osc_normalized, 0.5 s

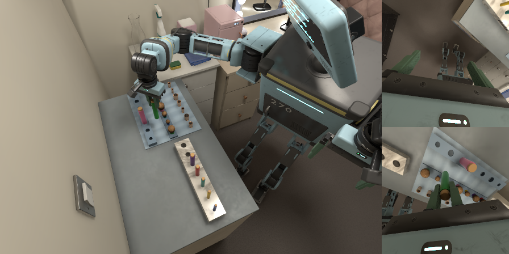R 456 -459 176, 0 -1 -100, 33 -94 0, 20. L 362 180 343, 0 0 -100, 0 -100 0, 110. Base. Camera 758 58 818, -41 -40 -82, -69 73 -1

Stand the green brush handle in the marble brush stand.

[0.083, 0.772, -0.059, 0.000, 0.000, 0.000, 1.00, 0.000, 0.000, 0.000, 0.000, 0.000, 0.000, -1.00, 0.000, 0.000, 0.000]
